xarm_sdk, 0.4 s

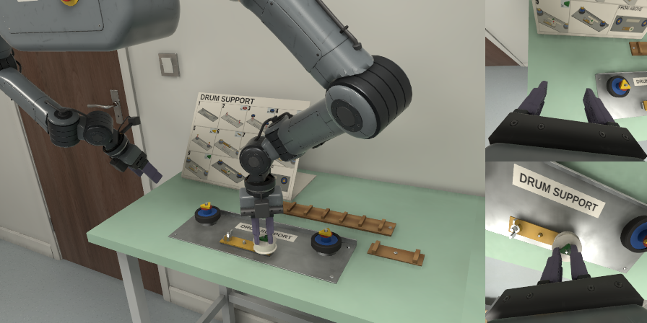R 165 -234 51, 0 0 -100, 46 -89 0, 20. L 250 157 124, 54 -16 -83, -28 -96 0, 70. Base. Camera -599 -604 608, 81 43 -39, 44 -89 -8
right.set_servo_cartesian([165.2, -233.7, 51.1, -179.7, 0.0, 27.1])
right.set_gripper_position(179)
left.set_servo_cartesian([249.9, 157.3, 123.5, 179.9, -34.3, -16.2])
left.set_gripper_position(632)
base.move(0.0, 0.0, 0.0)

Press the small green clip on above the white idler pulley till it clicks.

right.set_servo_cartesian([164.4, -233.8, 52.6, -179.8, 0.1, 27.1])
right.set_gripper_position(287)
left.set_servo_cartesian([249.9, 157.1, 123.2, 179.9, -34.3, -16.2])
